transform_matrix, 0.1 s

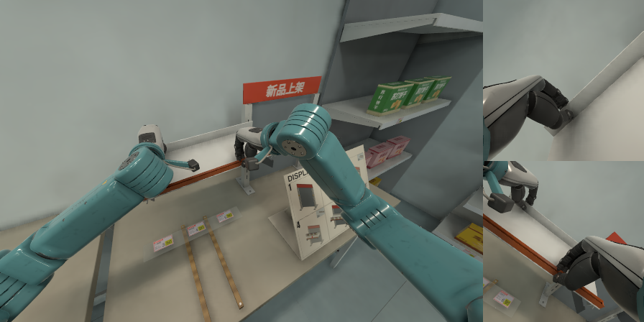R 534 -98 331, 32 14 -94, 90 26 34, 5, tips 15 34 124, 20 53 125, 8 54 125. L 624 135 345, 69 15 -71, -69 -19 -70, 0, tips 17 -38 123, 22 -51 124, 8 -51 124. Base. Head -12 35. Camera 167 -18 589, 80 -17 -57, -21 -98 0
right matrix: -0.286 0.904 0.318 0.534 0.957 0.255 0.137 -0.098 0.043 0.343 -0.938 0.331; gripper: 0.005; thumb: 0.015 0.034 0.124; index: 0.020 0.053 0.125; middle: 0.008 0.054 0.125
left matrix: 0.245 -0.685 0.686 0.624 -0.969 -0.193 0.153 0.135 0.027 -0.702 -0.711 0.345; gripper: 0.000; thumb: 0.017 -0.038 0.123; index: 0.022 -0.051 0.124; middle: 0.008 -0.051 0.124
base: 0.000 0.000 0.000
head: -0.209 0.610

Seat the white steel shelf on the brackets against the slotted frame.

right matrix: -0.277 0.907 0.317 0.536 0.960 0.244 0.139 -0.138 0.048 0.343 -0.938 0.351; gripper: 0.000; thumb: 0.020 0.069 0.106; index: 0.020 0.031 0.112; middle: 0.005 0.040 0.118
left matrix: 0.234 -0.680 0.695 0.628 -0.972 -0.180 0.150 0.095 0.023 -0.711 -0.703 0.363; thumb: 0.020 -0.068 0.107; index: 0.019 -0.030 0.113; middle: 0.005 -0.038 0.116
